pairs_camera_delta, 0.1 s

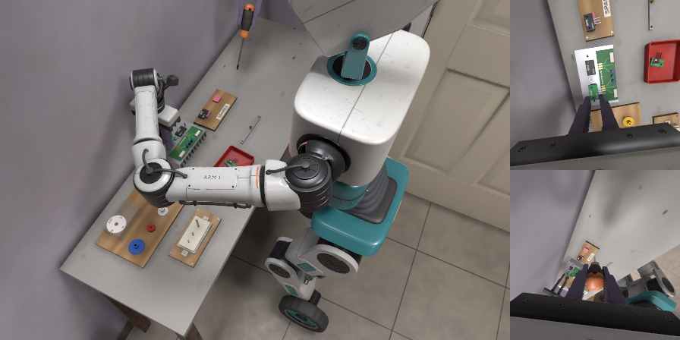R -26 -460 1322, -21 87 45, 98 18 11, 33. L -269 -81 1269, 1 53 85, 88 40 -26, 21. Base. Camera 1887, -1 -53 -85

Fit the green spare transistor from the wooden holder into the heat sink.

R: position x=+0 y=+0 z=+0 grip=-32 | L: position x=+0 y=+2 z=+3 rotation rx=+0.0 ry=+0.0 rz=+0.0 grip=-21
